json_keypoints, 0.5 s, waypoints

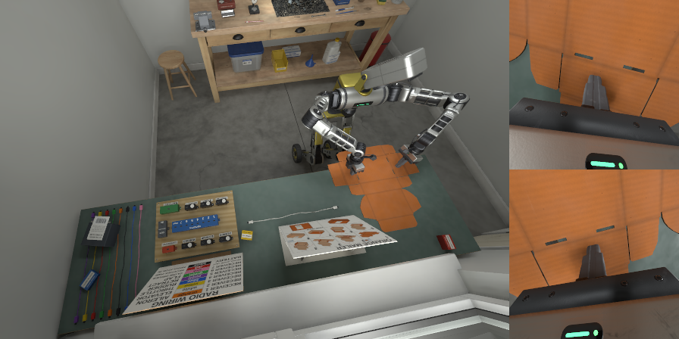R 486 -127 877, 26 20 -95, 96 3 27, 0. L 478 164 877, 27 -18 -95, -96 -3 -27, 0. Base. Camera 840 -761 1941, -39 5 -92, 14 99 0
{"right": {"points": [455.1, -151.3, 990.4, 476.2, -127.7, 874.3, 495.4, -127.1, 879.6]}, "left": {"points": [445.2, 185.6, 990.2, 467.9, 163.4, 874.0, 487.1, 164.0, 879.4]}, "base": [0.0, 0.0, 0.000]}

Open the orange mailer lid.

{"right": {"points": [384.2, -106.4, 1011.8, 408.8, -68.1, 900.3, 427.8, -67.3, 906.6]}, "left": {"points": [499.0, 248.4, 999.5, 522.0, 186.2, 899.0, 541.3, 190.3, 902.9]}}
